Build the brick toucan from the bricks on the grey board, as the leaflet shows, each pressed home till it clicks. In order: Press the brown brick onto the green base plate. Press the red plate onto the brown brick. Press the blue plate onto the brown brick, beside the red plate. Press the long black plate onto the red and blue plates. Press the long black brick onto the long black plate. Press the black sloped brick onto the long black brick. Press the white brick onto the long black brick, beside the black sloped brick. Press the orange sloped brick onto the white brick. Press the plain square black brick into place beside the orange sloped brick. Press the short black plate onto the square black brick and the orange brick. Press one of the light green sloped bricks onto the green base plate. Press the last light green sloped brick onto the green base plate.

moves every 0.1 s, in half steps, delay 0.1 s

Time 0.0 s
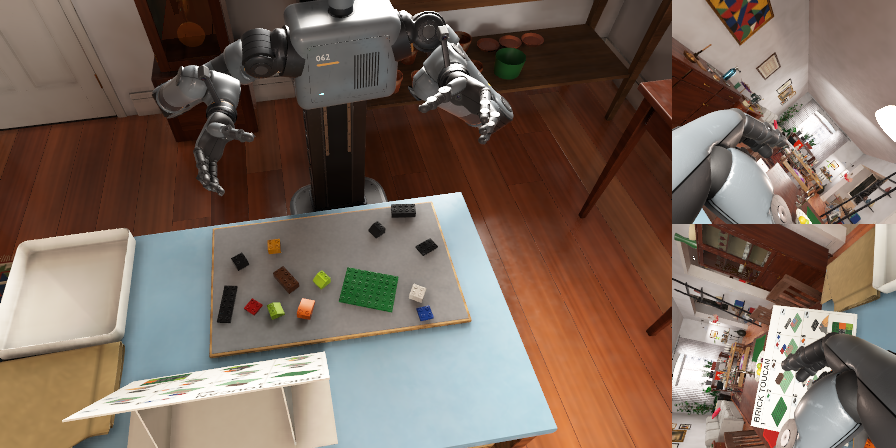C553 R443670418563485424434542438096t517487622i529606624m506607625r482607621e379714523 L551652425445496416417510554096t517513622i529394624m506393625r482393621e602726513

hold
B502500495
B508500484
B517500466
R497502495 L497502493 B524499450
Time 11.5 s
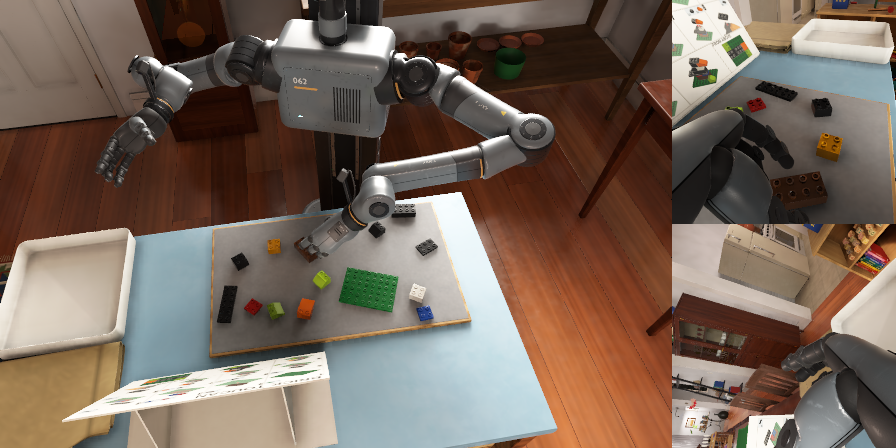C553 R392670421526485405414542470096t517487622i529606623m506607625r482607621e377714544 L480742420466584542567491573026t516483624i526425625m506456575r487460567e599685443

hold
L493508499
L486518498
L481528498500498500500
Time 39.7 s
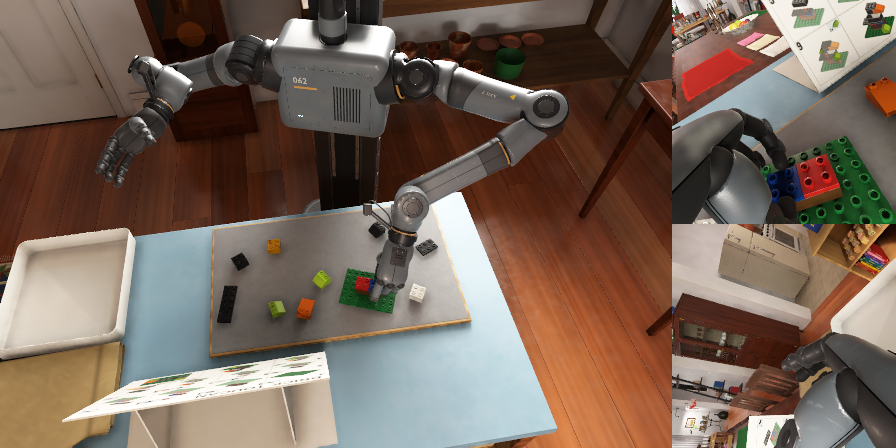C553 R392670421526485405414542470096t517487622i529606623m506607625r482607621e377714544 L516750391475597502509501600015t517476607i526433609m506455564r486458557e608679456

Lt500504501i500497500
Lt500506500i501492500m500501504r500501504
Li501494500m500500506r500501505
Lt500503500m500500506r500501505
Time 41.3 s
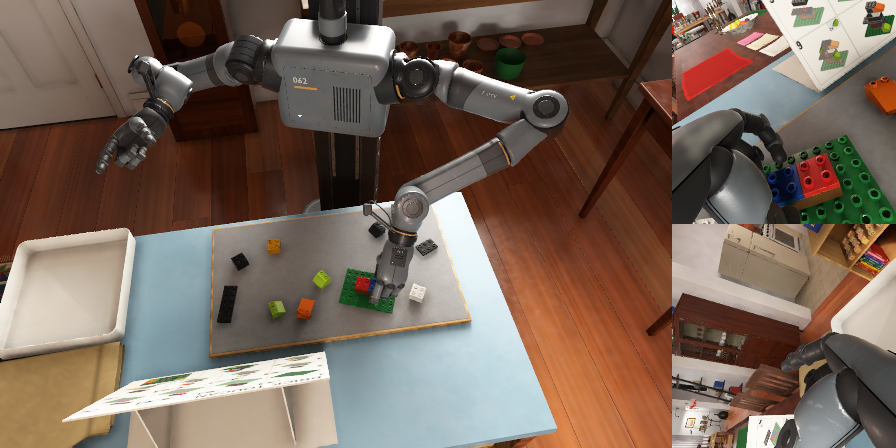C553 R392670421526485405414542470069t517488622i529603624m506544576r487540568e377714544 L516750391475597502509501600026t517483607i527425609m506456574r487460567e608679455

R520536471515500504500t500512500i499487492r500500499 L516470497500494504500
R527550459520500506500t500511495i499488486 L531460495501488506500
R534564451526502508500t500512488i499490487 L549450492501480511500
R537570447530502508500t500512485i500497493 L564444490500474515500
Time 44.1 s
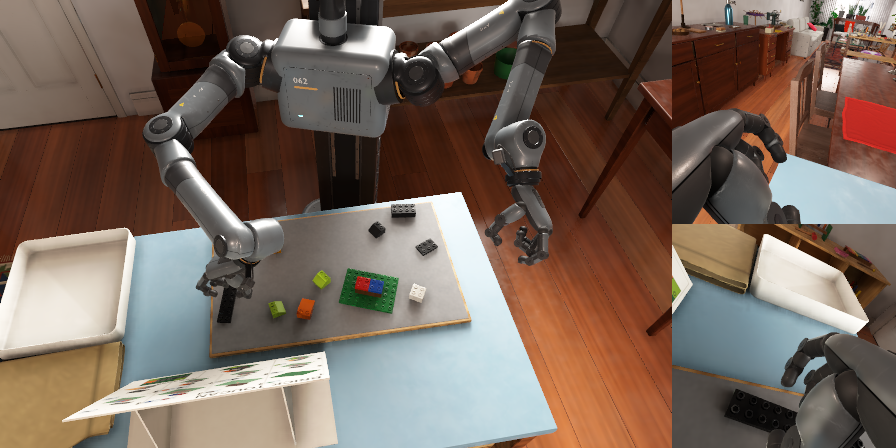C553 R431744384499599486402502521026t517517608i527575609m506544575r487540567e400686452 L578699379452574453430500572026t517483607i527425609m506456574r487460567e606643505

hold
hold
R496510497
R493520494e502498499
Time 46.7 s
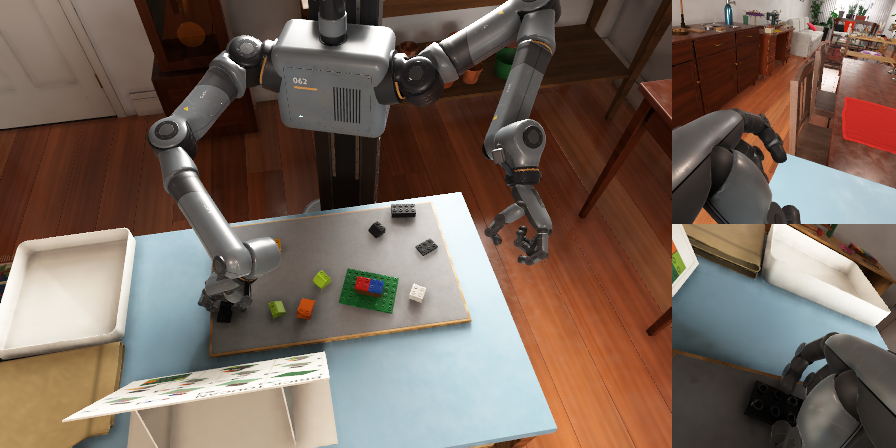C553 R428757381499599486402503521014t517525608i526566609m506544569r487540561e402689451 L578699379452574453430500572026t517483607i527425609m506456574r487460567e606644505

R514474502500494500500t501505498m500500497r500501497
R531466505500484500500
R547462507500476500500t501503498i500496498m500501498
R561460509500470500500t501501499i500497499r500501500
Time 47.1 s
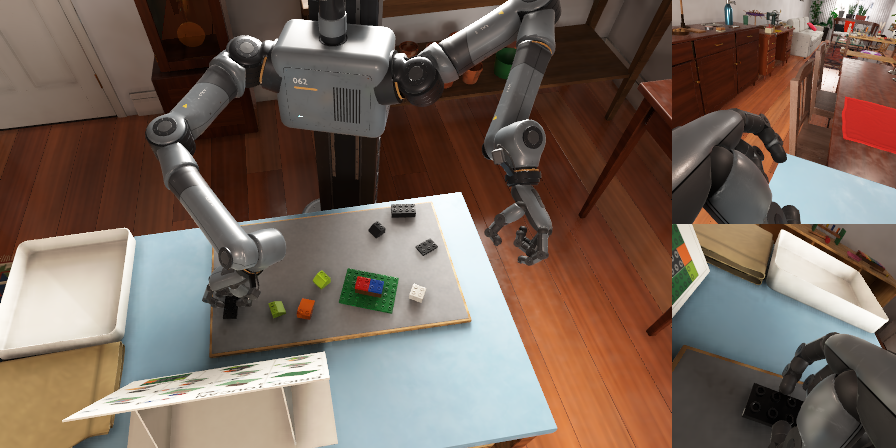C553 R433751382501599486401503513014t517525608i526566609m506544565r487541557e401686451 L577699379452574454430500572026t517483607i527425609m506456574r487460567e606644505

R573460510500466500500m500500501r500501501
R580464511500462500500r500500502
R578470512500462500500m500500502
R578480512502462499500
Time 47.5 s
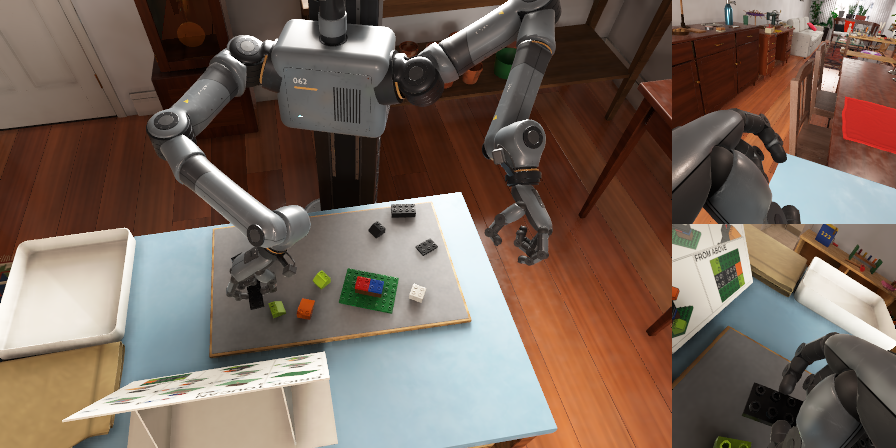C553 R448743384504599486401502487014t517525608i526567609m506544566r487542559e404682450 L578699379452574453430500572026t517483607i527425609m506456574r487460567e606644505

R578488510502462499500
R578496510499462498500e524500491
R580498511499462498500e524502489
R580498511499462498500e528502489
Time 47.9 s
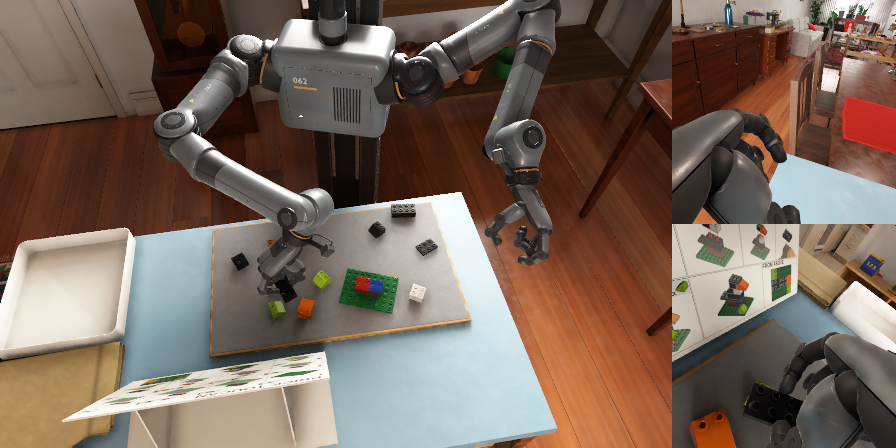C553 R465741387508599489408503460014t517525608i526567609m506545567r487542559e408680447 L578699379452574454430500572026t517483607i527425609m506456574r487460567e606643505

R578500510500464500500e530500488
R578500510500464500500e530500488
R578500510499462498500e529500491
R578502510499462498500e529502491
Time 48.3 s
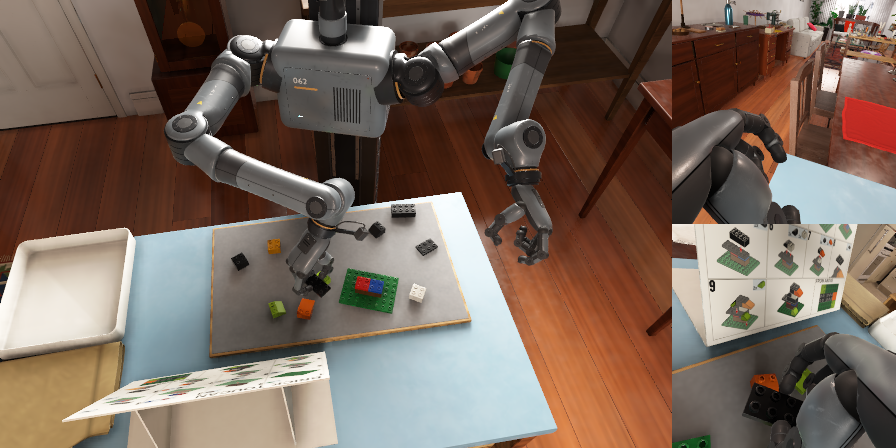C553 R482741389511599492423503436014t517525608i526567609m506545567r487542559e415680445 L578699379452574454430500572026t517483607i527425609m506456574r487460567e606643505

R578504512500462500500
R578506512500462500500m500500501r500500501
R578506510499462498500
R570506509499466498500
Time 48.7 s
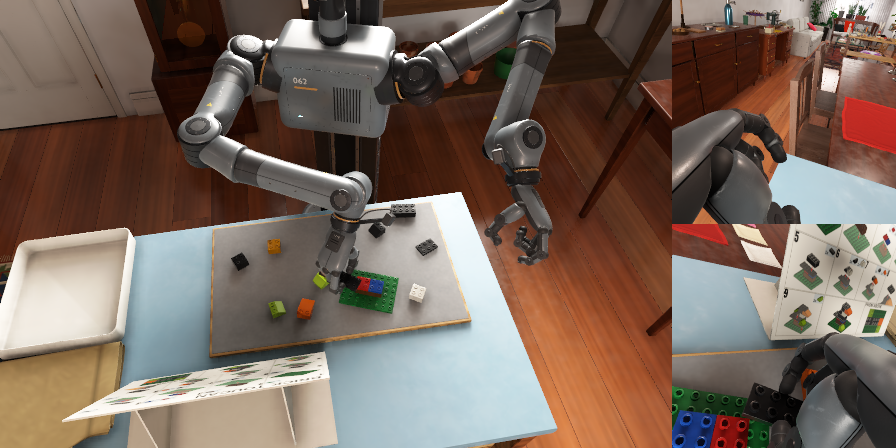C553 R500742391513599495445503417014t517525608i526567609m506545567r487542560e422680443 L578699379452574454430500572026t517483607i527425609m506456574r487460567e606644505

R559504508499472498500t501502499i500496498
R542502505499480498500m500500499r500500499
R526502503500488500500t501501499i500497499
R510502502500494500500t500501499
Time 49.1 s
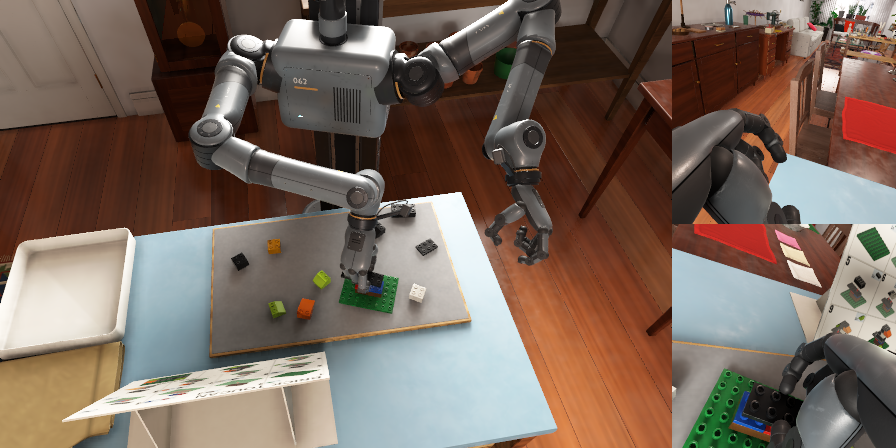C553 R511743393514599498461503408014t518525608i526566609m506545567r487542560e428680442 L578699379452574454430500572026t517483607i527425609m506456574r487460567e606644505

R503500501
Rm500500501r500500501
hold
R500502500
R500506500497500495500
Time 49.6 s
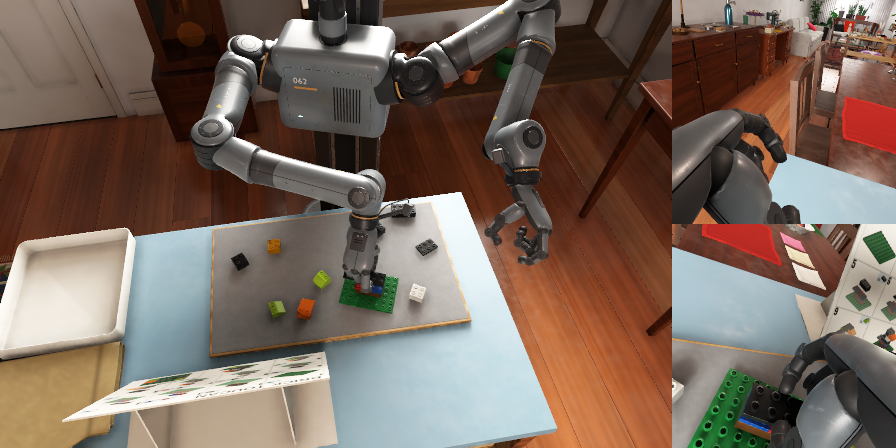C553 R512743393514599498463503407014t517525608i526567609m506545567r487542560e429680441 L578699379452574454430500572026t517483607i527425609m506456574r487460567e606644505

R497512499494500492500
R495514498491500491500
R496514497491498491500
R497510499
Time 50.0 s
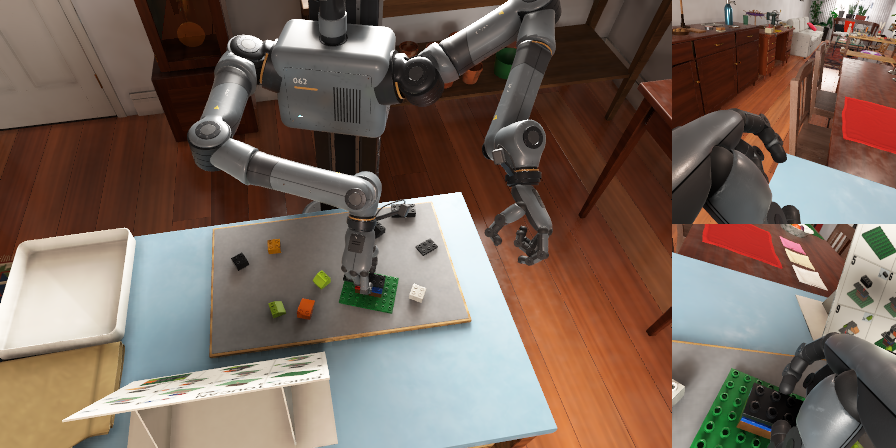C553 R512745392519598494463502407014t517525608i526567609m506545567r487542560e427682442 L578699379452574454430500572026t517483607i527425609m506456574r487460567e606644505

R497506499499500498500
R497504499
R497502499
R497502499
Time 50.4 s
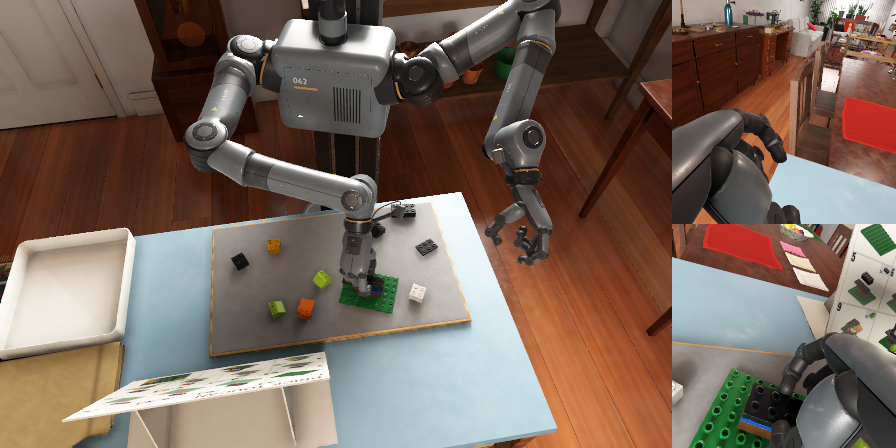C553 R511747392522597492463501407014t517525608i526567609m506545567r487542560e425683442 L578699379452574454430500572026t517483607i527425609m506456574r487460567e606644505

R499502498
R499502498
R497502499
hold
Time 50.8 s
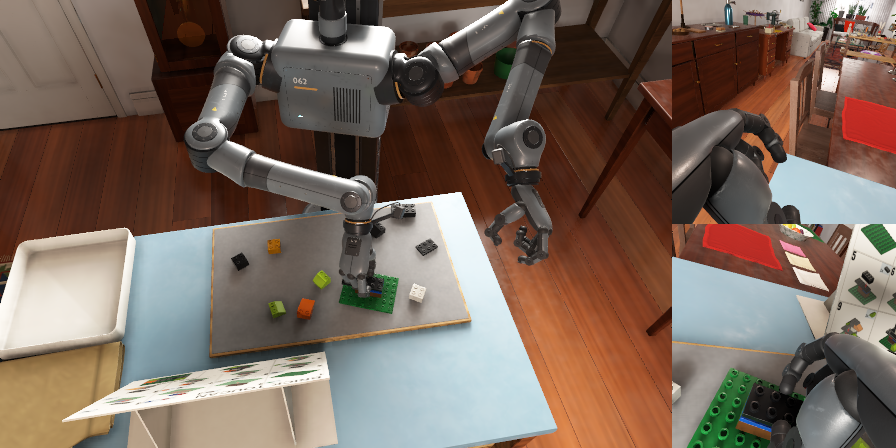C553 R511747392522597492463501407014t517525608i526567609m506545567r487542560e425683442 L578699379452574454430500572026t517483607i527425609m506456574r487460567e606644505

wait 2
R500504500t501503499i500495498
R500508500t501506498i499492496m500500499r500500499
R500514500t501509497i499490495m500500498r500501498
R500520500t501511497i499488495m500500497
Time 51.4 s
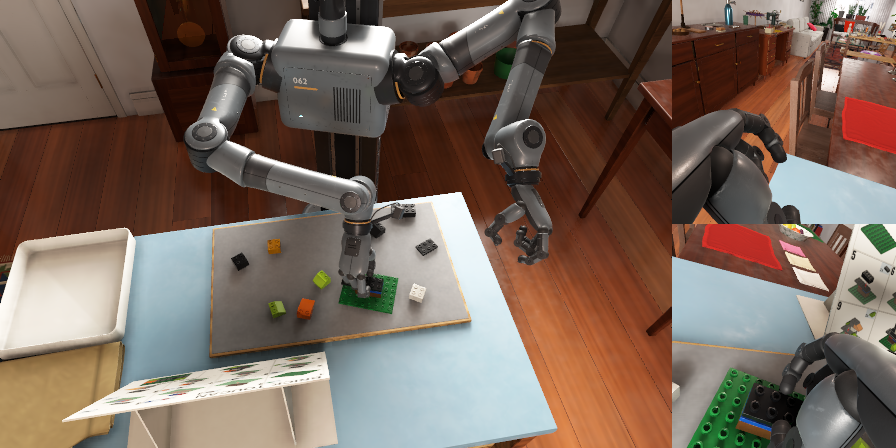C553 R511747392522597492463501407014t517525607i526567609m506545567r487542560e425683442 L578699379452574453430500572026t517483607i527425609m506456574r487460567e606643505

R500524500t502512496i499487494r500501498
R500528500t502514495i499485493m500500498
R500526500t502516494i499484492
Ri499484493r500500499
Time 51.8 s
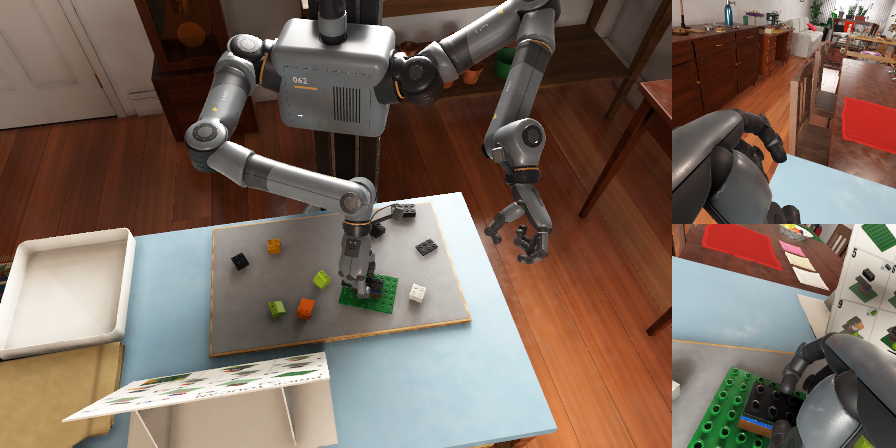C553 R511748392522597492463500407014t517525607i526567608m506545564r486543557e425684442 L577699379452574453430500572026t517483607i527425609m506456574r487460567e606643505

hold
hold
R499512498t501508498i499491497e503514501
R500504500t500500501i500499500e498506501
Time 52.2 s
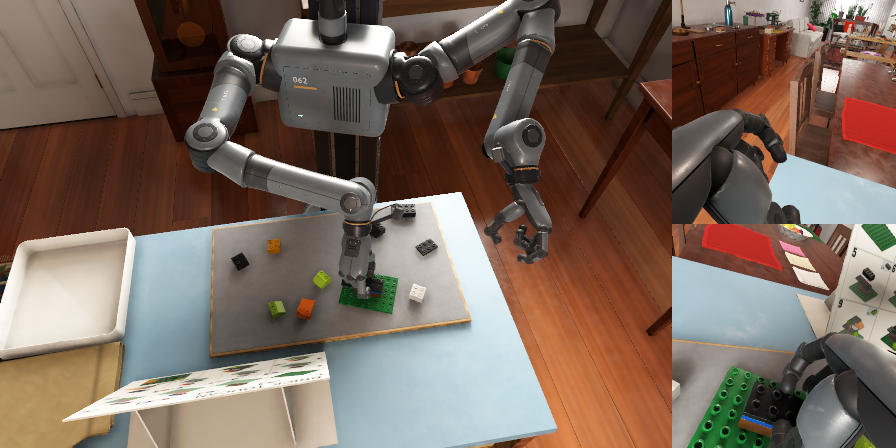C553 R511749392522597492463500407014t517525607i526567608m506545564r486543557e425684442 L577699380452574453430500572026t517483607i527425609m506456574r487460567e606644505

R500502500t500499500i500501500
R500500500t500498500i500502500
R500494500t500497501i500503500
R500484500t500496500i500503500
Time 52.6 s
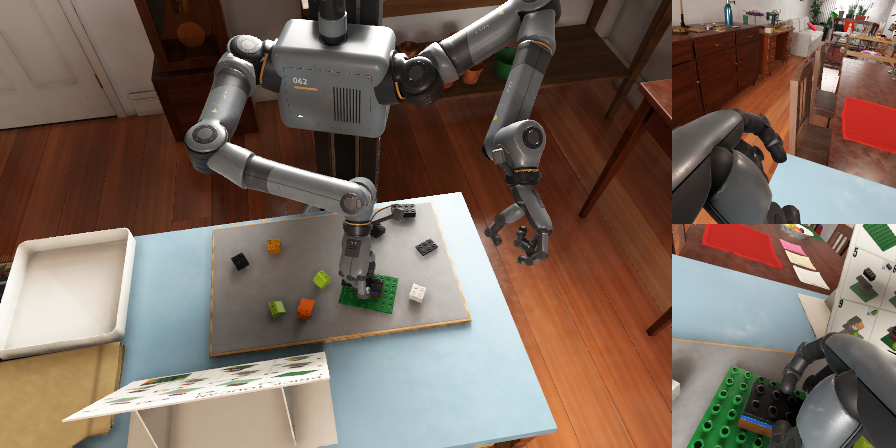C553 R511748392522597493463501407015t517524607i526568608m506545564r486543557e425685442 L578699379452574454430500572026t517483607i527425609m506456574r487460567e606643505

R500476500t500494500i501506500m500499505r500499505
R500476500m500499507
R500486500m500499508r500499505
R500494500m500500506r500499505
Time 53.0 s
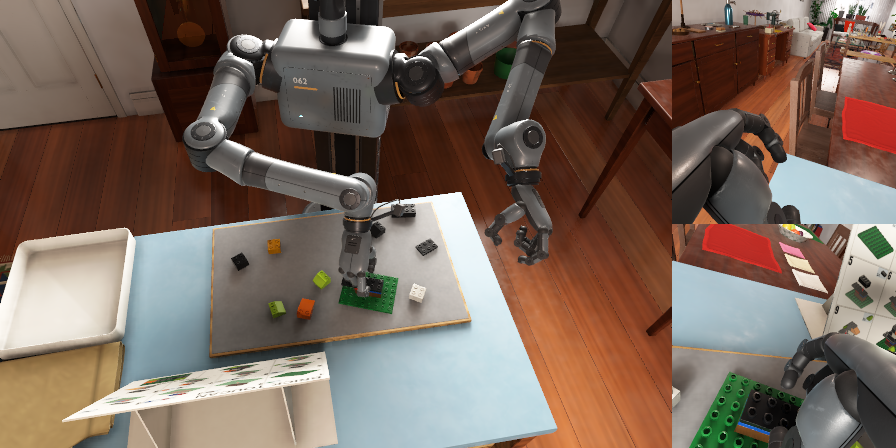C553 R511744392522597492463501407024t517518607i526574608m506544568r487542560e424683442 L578699379452574453430500572026t517483607i527425609m506456574r487460567e606643505

Rm500500504r500499505
Rr500499504
hold
hold
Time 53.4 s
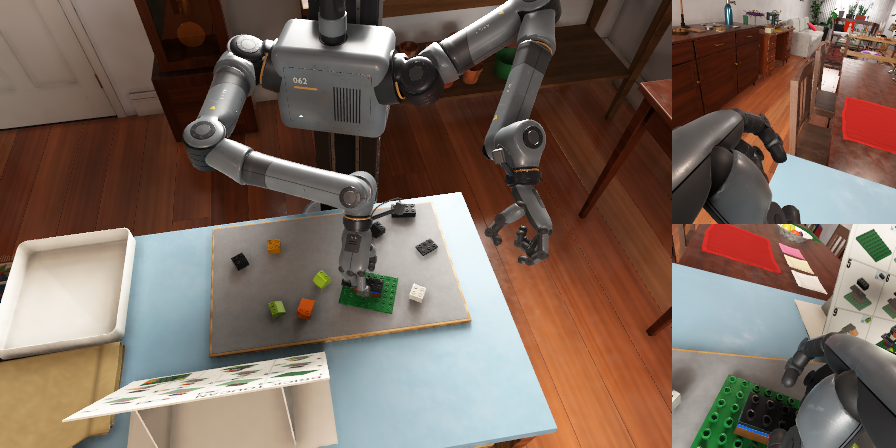C553 R511744392522597492463501407025t517517607i527575608m506543574r487540566e424682442 L578699379452574454430500572026t517483607i527425609m506456574r487460567e606643505

Rm500500501
hold
Ri500501501
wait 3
R490494502499500498500
R476488505498502496500
R457478507497504495500
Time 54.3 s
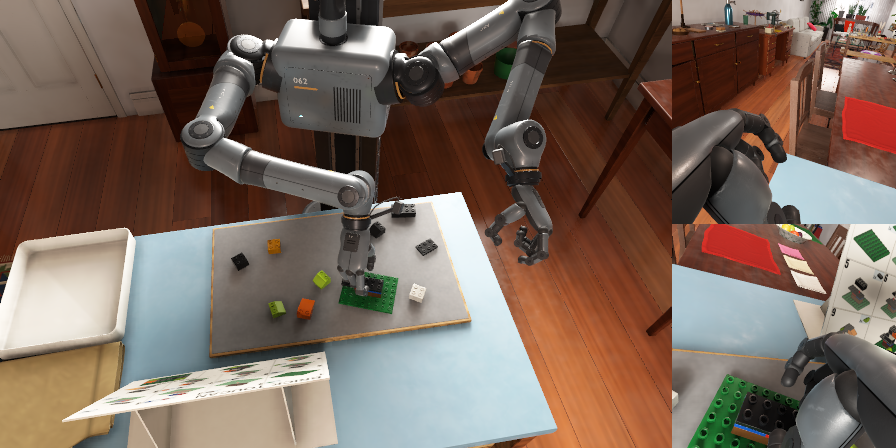C553 R510743392522597492463501407025t517517607i527576609m506543575r487540567e423682442 L578700379452574454430500572026t517483607i527425609m506456574r487460567e606643505

R438468509496506491500
R424458511495506489500
R412452515494506487500
R408452516494506487500
